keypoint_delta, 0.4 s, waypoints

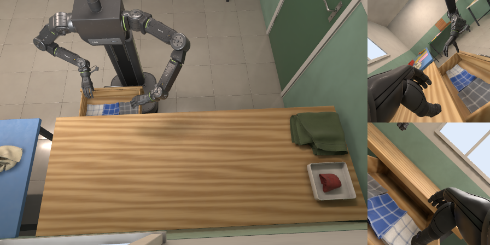R -626 1413 799, 8 90 -44, 17 -44 -88, 75, tips 13 -4 104, 18 83 105, 3 83 105, -11 84 102, -23 83 88. L -283 1301 663, -34 94 -3, 94 34 7, 44, tips 12 -11 104, 18 -67 105, 3 -68 105, -11 -68 102, -24 -70 91. Base. Camera 2217, 0 92 38, 100 0 0

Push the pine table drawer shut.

R500500499501498497499502505t500500500i500500500m500500500r500500500l500500500 L500500500504502500496499499t501501500i500500500r500500500l500500500 B402500500
